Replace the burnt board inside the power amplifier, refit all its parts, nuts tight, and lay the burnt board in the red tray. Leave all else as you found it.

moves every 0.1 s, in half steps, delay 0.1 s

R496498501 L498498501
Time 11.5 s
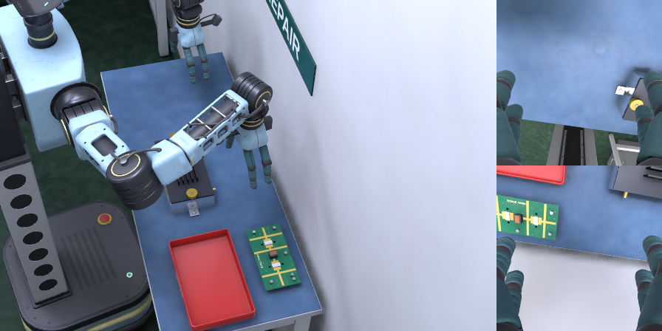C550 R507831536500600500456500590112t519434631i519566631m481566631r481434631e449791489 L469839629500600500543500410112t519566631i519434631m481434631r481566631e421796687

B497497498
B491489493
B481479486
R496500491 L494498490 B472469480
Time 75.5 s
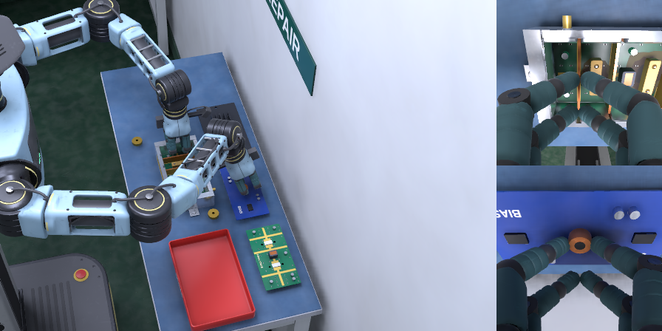C550 R510877556531595509473500596017t518484631i519517631m481508629r481493628e455815486 L463871581500600500527500404002t519509630i519492630m481491630r481508630e413813639

R498498500 Lt500501501m500498501r500503501
hold
hold
hold
hold
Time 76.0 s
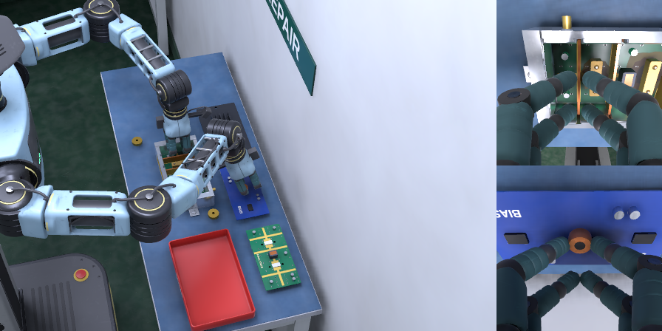C550 R510877556531595509473500596017t518484631i519517631m481508629r481493628e455815486 L463871581500600500527500404005t519511631i519490631m481489631r481511631e413814639

L500500502
hold
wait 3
R498500500 L498508500502500500500
R498502500500502498500 L498518500
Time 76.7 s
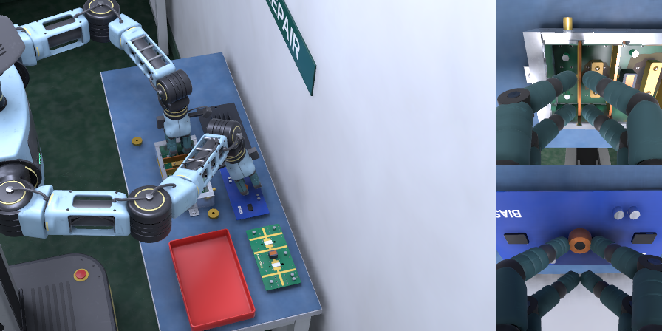C550 R510877556531595509473500596017t518484631i519517631m481508629r481493628e455815486 L463872581500600500527500404005t519511631i519490631m481489631r481511631e413814639

R498508500 L499530498
R498512500 L498534500
R498514500 L498532500
R498512500 L498524500
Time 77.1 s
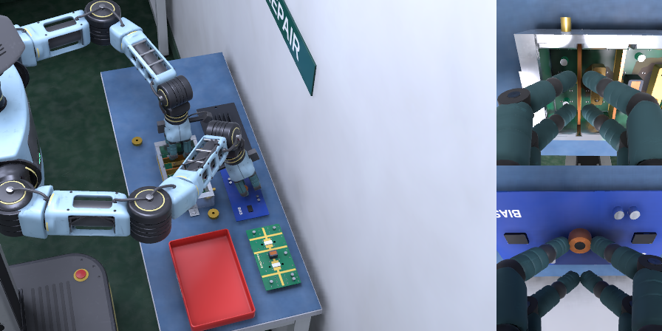C550 R510879556532594509474500597017t518484631i519517631m481508629r481493628e455816486 L463876581499600501527501404005t519511631i519490631m481489631r481511631e413815638

L498514500
Rt500504499i500494498 Lt500495500i500505500m500505500r500495500
R498500500t500501500i500498500 L498506500
R498500500t500499500i500501500m500501500r500499500 L498506500t500501500i500505500m500505500r500501500
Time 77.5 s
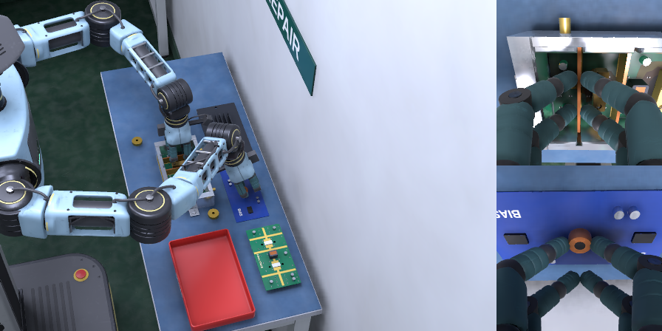C550 R510880557532594509474500597017t518484631i519518631m481508629r481493628e455817486 L463879581500600500527500404000t519508631i519491631m481491631r481508631e413817638

Rt500497500i500503500m500504500r500496500 Lt500498499i500504498m500503498r500497499
Rt500495500i500505500m500506501r500494501 Lt500495497i500509495m500508495r500492496
Rt500494500i500505500m500509502r500490502 Lm500508496
Rm500509502r500490502 Li500508496
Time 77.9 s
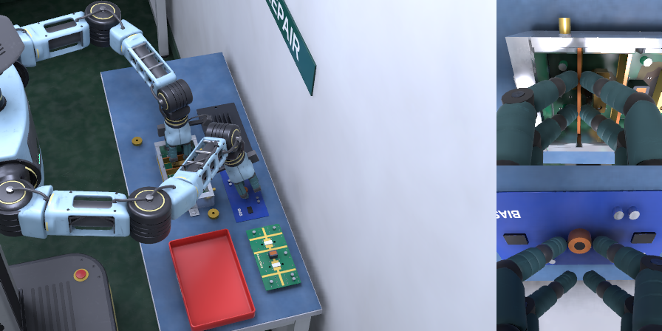C550 R510880557532594509474500597024t518480631i519521631m481512629r481489629e455817486 L463879581500600500527500404000t519507630i519492631m481492631r481507631e413817638

Ri500503500r500492502 Lr500493497
Rm500505501r500495501
R498496500i500501500r500497501 Lt500492496i500514493m500513493r500488494
R498490500 Lt500487494i500522488m500521489r500480489
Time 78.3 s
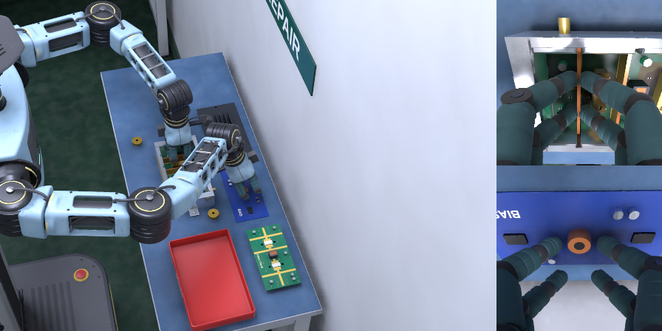C550 R510880556532594509474500597031t518477631i519524631m481520631r481480631e455817486 L463879581500600500527500404000t519507630i519492631m481492631r481507630e413817638

R498478500i500499500 L498494500t500486493i500523487m500523487r500479488
R496464499t500501500i500498500m500501500r500499500e500478498 L498482500r500479488
R488448499500500502500t500512500i500488500m500489500r500510500 L498462500
R476436498499500506500i500488500m500489500 L498440500
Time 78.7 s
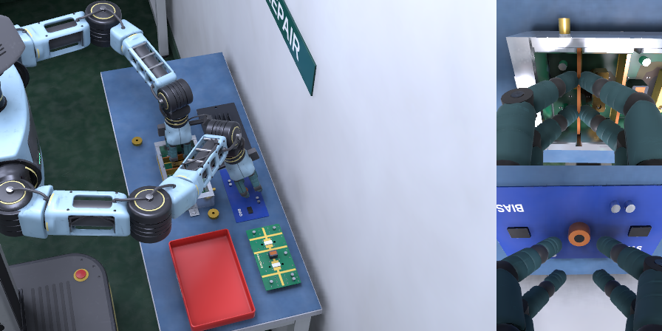C550 R510877556532594509474500597029t518478631i519523631m481521631r481479631e455816486 L463878581500600500527501404000t519506630i519493631m481493630r481506630e413817638

R453438497497500512500t500502499i500497499m500497499r500503499 L495422503
R431446496496500516500t500507497i500489496m500489496r500512496 L496408507
R413462493493500521500t500503499i500496499m500496499r500504499 L490414526
R402476495492498523500t500509498i500488496m500488496r500512496 L483434553
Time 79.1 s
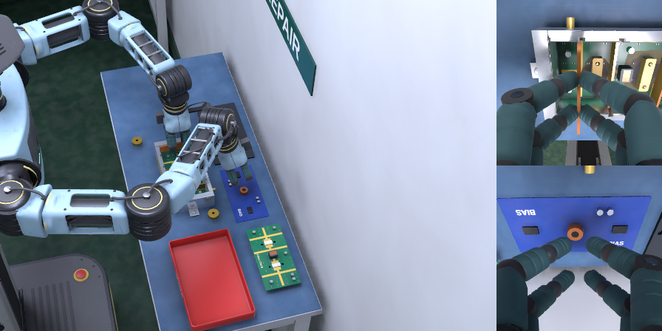C550 R502868556526596508474499597007t518488630i519512630m481510629r481490630e455811483 L463865581500600500527500404000t519506630i519493631m481493630r481506630e413812639

R397492494492498525500t500511495i500483492m500484492r500516492e500492492 L473468584
R392504495491500527500t500499502i500502502m500503502r500497502 L465504611
R394514495491500527500t500498502i500502502m500500501r500500501 L462534624
R401520494492500525500t500496502i500506503m500505502r500495502 L459556628
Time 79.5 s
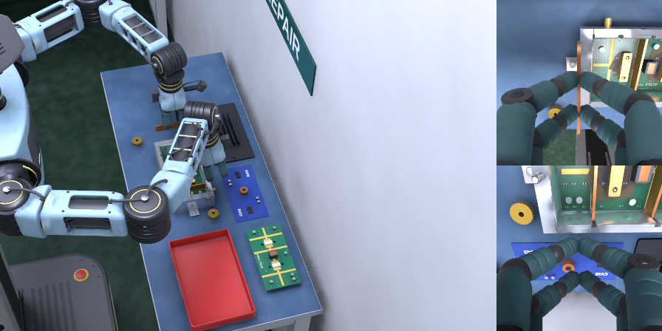C550 R486866555513599504473500596000t518492630i519507629m481507629r481493629e454809481 L459861595500600500527500404000t519506630i519493631m481493630r481506630e406809647

R415526496495500521500t500498501i500503502 L463568619500500500500
R433530494496500517500m500503501r500497501 L466570605
R454530495497500512500 L475564578
R474526496 L482554547
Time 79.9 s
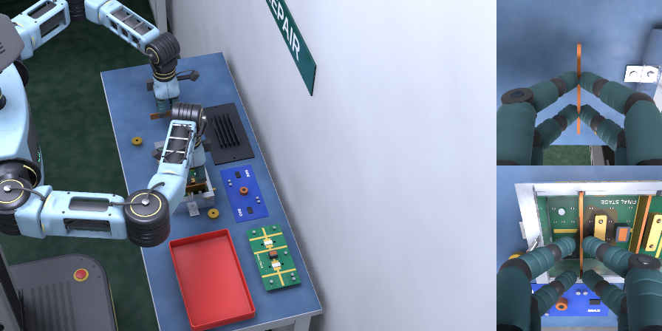C550 R472870555502600501473500596005t518489631i519510631m481510631r481490631e454811480 L454872614500600500527499404000t519506630i519493631m481493630r481506630e393813658

R488520497 L491538520
hold
hold
hold
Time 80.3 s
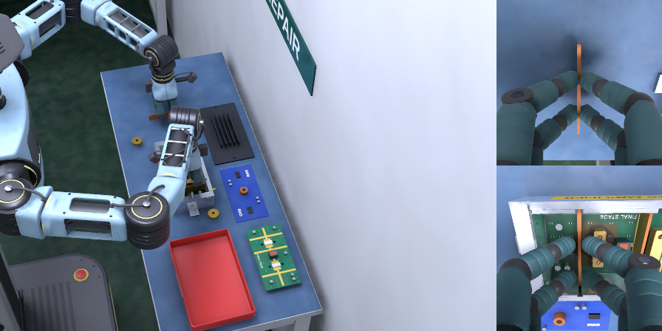C550 R470874555500600500473500596005t518489631i519510631m481511631r481489631e454813480 L452878619500600500527500404000t519506630i519493631m481493630r481506630e388816661

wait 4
L499498498
hold
hold
R498502500 L501500496
R500506500 L501502496
R500516500 L501508496
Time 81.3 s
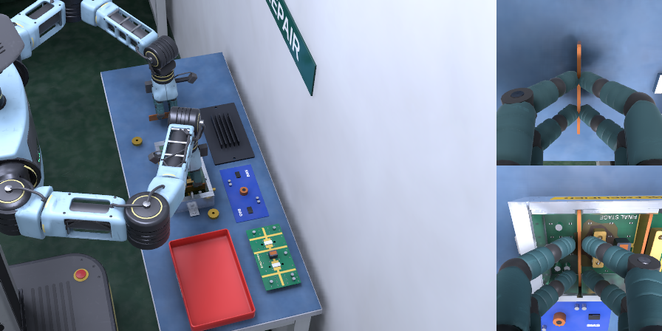C550 R470874555500600500473500596005t518489631i519510631m481511631r481489631e454813480 L452878618500600500527500404000t519506630i519493631m481493630r481506630e388816661

R499526498 L499512498t500487494i500523486
R499528498 L499514498
R499524498e500504500 L499512498
Le505504497
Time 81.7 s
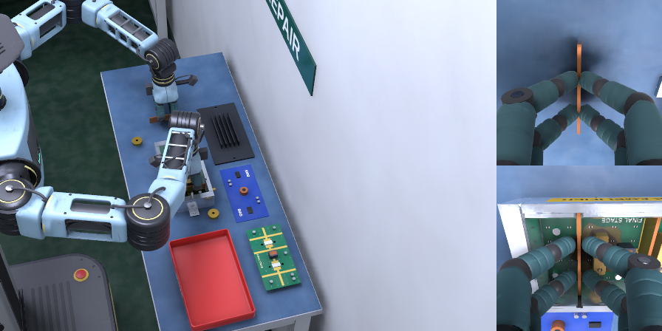C550 R470878555500600500473500596005t518489631i519510631m481511631r481489631e454815480 L453880618500600500527500404000t519506630i519493630m481493630r481506630e389817660

R498506500t500506500i500494500m500496500r500505500 Lt500490495i500518490m500517491r500484491
R498504500 L498500500t500497499i500506498m500506498r500494498
Rt500506500m500496501r500505500 Lt500501500i500499500m500499500r500501500
Rt500504498i500495497m500497498r500504498 Lt500503500i500497500m500497500r500503500
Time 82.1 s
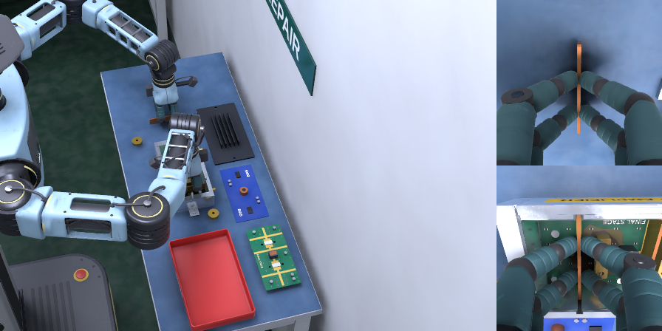C550 R470879555500600500473500596000t518492632i519508632m481508631r481492631e454814480 L453881618500600500527500404000t519507630i519492631m481492631r481507630e389817660

Rt500510494i500485492m500488493r500513493 Lt500504500i500496500m500496500r500504500
Rt500515491i500477486m500479488r500520488
Rt500516491i500475485m500478487r500522487 Lt500503500i500497500r500503500
Rr500521488 Lt500502500m500498500
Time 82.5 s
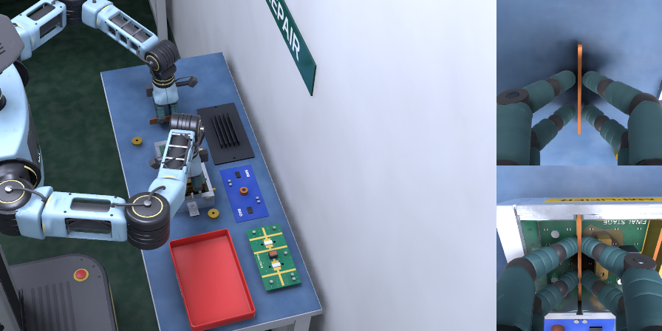C550 R471879555500600500473500596000t518494631i519507631m481507630r481494630e454814480 L453881618500600500527500404007t519511630i519488631m481488631r481511630e389817660

Rt500515492i500476486 Lt500502501i500498500m500498500r500502501
R499494498 L498494500
R499484498 L498488500r500502500
R498466500 L499472498t500501500r500501500
R498446500 L499454494
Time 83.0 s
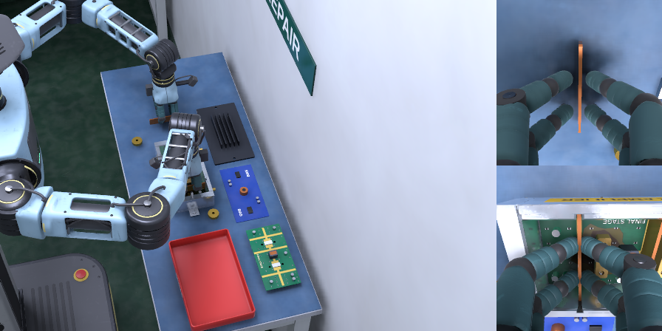C550 R471878555500600500473500596000t518494631i519507631m481507630r481494630e454814480 L453880618500600500527500404011t519513631i519486631m481486631r481513631e389817660

R497426497500502502500 L503440478t500497499i500503499m500503499r500497499
R497414495500504502500 L510432457t500492497i500511496m500511496r500489496
R489414485500520502500 L518434432t500497499i500504499m500504499r500496499
R480428471500544500500 L524446411t500494498i500511496m500511496r500489496
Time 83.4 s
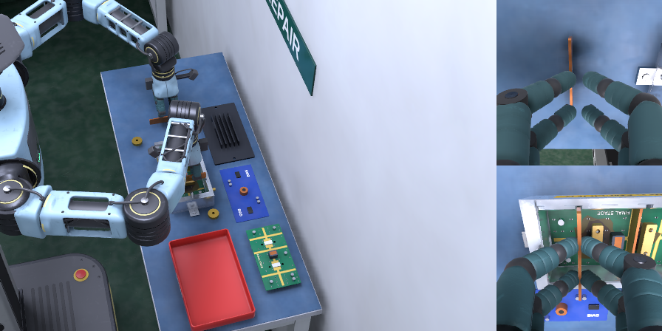C550 R470867554500600500475500597000t518494631i519507631m481507630r481494630e454810480 L454871614500600500527500404001t519509630i519492629m481492629r481508629e390814660

R469454451500576500500 L527462395t500500501i500501500m500501500r500499500
R458486436500602500500 L530478386t500494498i500509496m500509496r500491496e578488434
R450512426500620500500e483500426 L531490382t500503501i500495502m500496502r500504502e579490429
R447532421500626500500e479504425 L531500382t500503501
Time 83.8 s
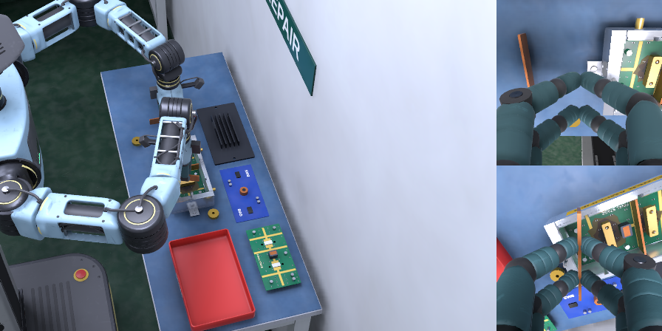C550 R465860547500600501517499599000t518494631i519507631m481507630r481494630e453807473 L458865598500600500527500404000t519507630i519495629m481494629r481506629e401812652

R447548421500628502500 L530512386
R448558424500626502500 L528520392t500501501
R451562431500616502500 L523528405i500499501
R457562440500600502500 L518536424
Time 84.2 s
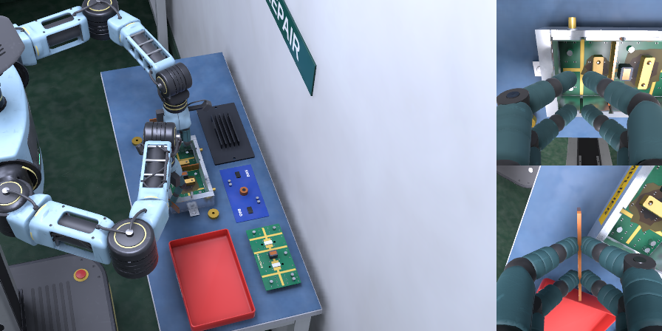C550 R457867535500600501577499564000t518494631i519507631m481507630r481494630e449808460 L463867579500600501527501404005t519511631i519490631m481490631r481510631e413812639

R466554455500574502500 L512538449
R479546474498546501500 L507534473
R488532489 L500524490
hold
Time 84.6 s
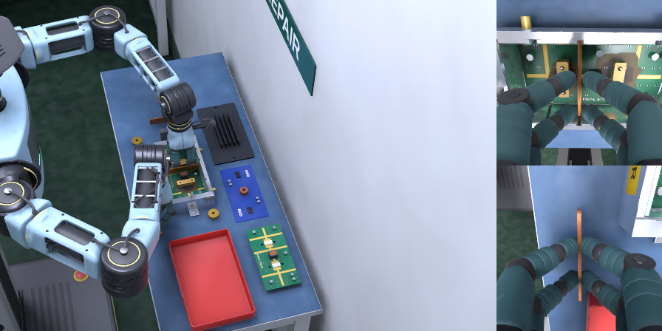C550 R452876527500600500596500528000t518494631i519507631m481507630r481494630e445813452 L466872571500600501527501404005t519511631i519489631m481490631r481510631e417814630

R496506499500502500500
L498500501
hold
hold
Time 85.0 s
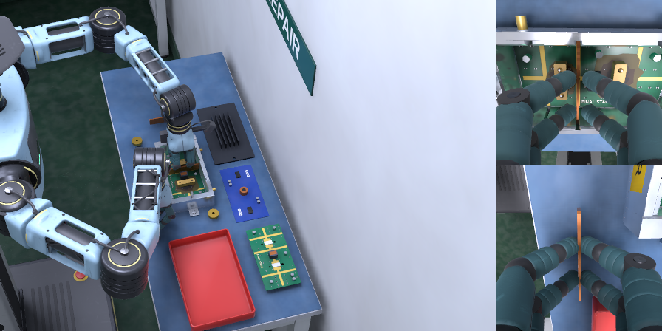C550 R452878527500600500596500526000t518494631i519507631m481507630r481494630e445814452 L465874571500600500527500404005t519511631i519489631m481490631r481510631e417815630

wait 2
R500498502 L497500503
R499500504
L497500503
hold
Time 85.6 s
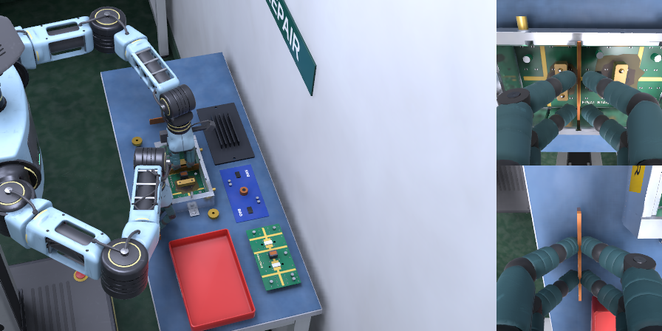C550 R452878527500600500596500526000t518494631i519507631m481507630r481494630e445814452 L465874571500600500527500404005t519511631i519489631m481490631r481510631e417815631

hold
L498498501
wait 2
L500500502
R498502500500500498500 L500504502
R498508500 L500514500
R498514500 L498524500
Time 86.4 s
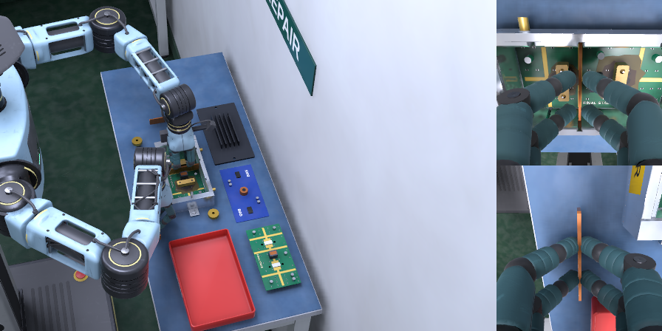C550 R452878528500600500596500526000t518494631i519507631m481507630r481494630e445814452 L466874571500600500527500404005t519511631i519489631m481490631r481510631e417815631

R498514501 L498526500
R498512501t500514493i500475485 L498524501
hold
Rt500511495i500481489m500483491r500516492 L498508501t500495500i500505500m500504500r500496500
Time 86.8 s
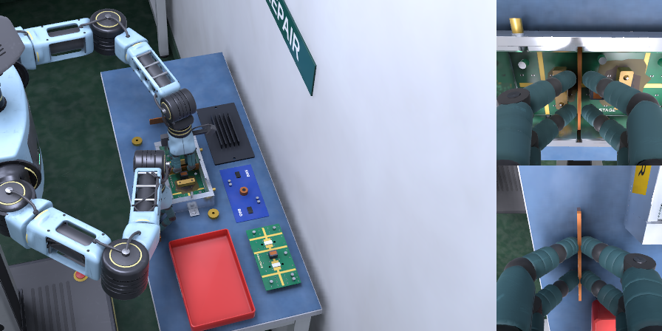C550 R452881527500600500596500526000t518494631i519507631m481507630r481494630e445815452 L466878571500600500527500404005t519511631i519489631m481490631r481510631e417817630

Rt500504498i500493497m500494497r500505497 Li500504500
R498500501t500499500i500501500m500501500r500499500 L498506501t500497500i500502500m500503501r500495500
Rt500497500i500503500m500503500r500497500 L498504501t500495497i500507496m500506497r500493496
Rt500495500i500505500m500505500r500496500 Lt500489494i500516492m500515492r500484492
